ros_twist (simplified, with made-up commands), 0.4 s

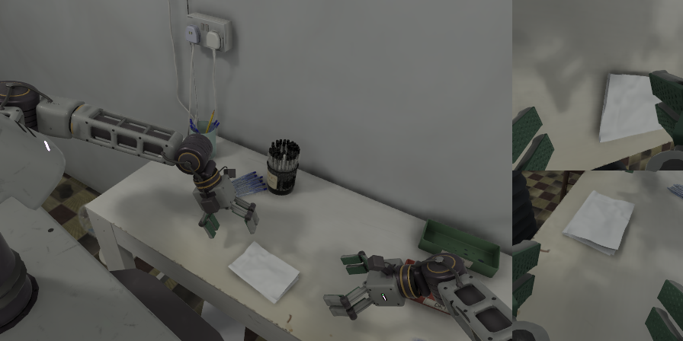R 524 -152 69, -19 77 -61, 98 20 -6, 112. L 493 130 70, 14 -41 -90, 40 -81 43, 105. Camera 30 -288 770, 61 47 -63, 63 -77 4

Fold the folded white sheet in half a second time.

right_twist: {linear: {x: 0.000, y: 0.001, z: 0.000}, angular: {x: 0.00, y: 0.00, z: 0.00}}
right_gripper: {position: 0.112}
left_twist: {linear: {x: 0.002, y: 0.031, z: -0.006}, angular: {x: -0.26, y: -0.15, z: -0.63}}
left_gripper: {position: 0.110}
